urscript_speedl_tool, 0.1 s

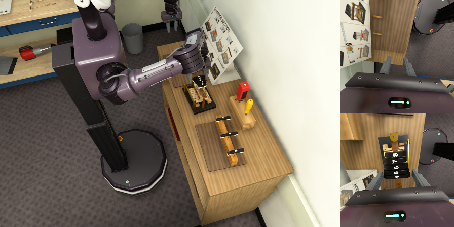R 109 1042 918, 0 100 1, -95 0 -33, 82. L -30 969 1239, 0 100 0, -95 0 -32, 33. Base. Camera 1229, -4 83 55, 100 4 0

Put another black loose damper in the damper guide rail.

speedl(in_tool([0.002, -0.005, -0.010, 0.00, 0.00, 0.00]), a=5) # right
rq_move(66) # right
speedl(in_tool([0.000, 0.000, 0.000, 0.00, 0.00, 0.00]), a=5) # left
rq_move(178) # left
set_base([0.000, 0.000, 0.00])
